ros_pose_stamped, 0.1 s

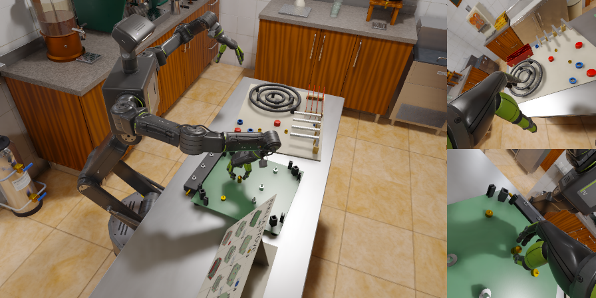R 494 -308 951, -1 0 -100, -99 14 1, 25, tips 15 27 124, 24 67 125, 6 67 125, -10 41 66, -21 39 59. L 437 276 1168, 0 0 -100, -100 0 0, 96, tips 15 12 123, 21 -106 124, 4 -106 125, -13 -107 122, -28 -104 102. Base. Camera 426 -1293 1948, 0 76 -65, 100 3 3
right_pose: {position: {x: 0.4940, y: -0.3080, z: 0.9508}, orientation: {x: 0.654, y: -0.756, z: -0.004, w: 0.001}}
right_gripper: {position: 0.0254}
right_thumb: {thumb_x: 0.0151, thumb_y: 0.0268, thumb_z: 0.1243}
right_index: {index_x: 0.0240, index_y: 0.0672, index_z: 0.1250}
right_middle: {middle_x: 0.0063, middle_y: 0.0672, middle_z: 0.1248}
right_ring: {ring_x: -0.0100, ring_y: 0.0405, ring_z: 0.0657}
right_little: {little_x: -0.0214, little_y: 0.0388, little_z: 0.0593}
left_pose: {position: {x: 0.4367, y: 0.2758, z: 1.1684}, orientation: {x: -0.707, y: 0.707, z: -0.001, w: 0.001}}
left_gripper: {position: 0.0960}
left_thumb: {thumb_x: 0.0150, thumb_y: 0.0120, thumb_z: 0.1231}
left_index: {index_x: 0.0211, index_y: -0.1056, index_z: 0.1242}
left_middle: {middle_x: 0.0040, middle_y: -0.1062, middle_z: 0.1253}
left_ring: {ring_x: -0.0126, ring_y: -0.1069, ring_z: 0.1215}
left_little: {little_x: -0.0282, little_y: -0.1044, little_z: 0.1022}
base: {forward: 0.0000, left: 0.0000, turn_left: 0.000}

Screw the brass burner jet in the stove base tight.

right_pose: {position: {x: 0.4943, y: -0.3085, z: 0.9504}, orientation: {x: 0.653, y: -0.757, z: -0.003, w: 0.002}}
right_gripper: {position: 0.0235}
right_thumb: {thumb_x: 0.0152, thumb_y: 0.0293, thumb_z: 0.1243}
right_index: {index_x: 0.0240, index_y: 0.0651, index_z: 0.1250}
right_middle: {middle_x: 0.0063, middle_y: 0.0652, middle_z: 0.1248}
right_ring: {ring_x: -0.0100, ring_y: 0.0405, ring_z: 0.0658}
right_little: {little_x: -0.0212, little_y: 0.0388, little_z: 0.0594}
left_pose: {position: {x: 0.4372, y: 0.2758, z: 1.1681}, orientation: {x: -0.707, y: 0.707, z: 0.000, w: 0.001}}
base: {forward: 0.0000, left: -0.0001, turn_left: 0.000}
